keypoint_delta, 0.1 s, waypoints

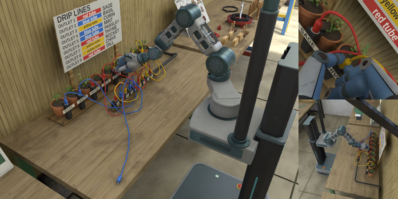R -198 799 1443, -86 46 21, 26 4 97, 4, tips 0 -22 159, -17 0 123, 0 1 147, 23 0 94. Base. Camera 916, -1 58 82, 100 1 0

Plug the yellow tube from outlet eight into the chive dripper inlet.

R500500500499501498501500506t500492498i493500491m500493497r501500505 B500500500
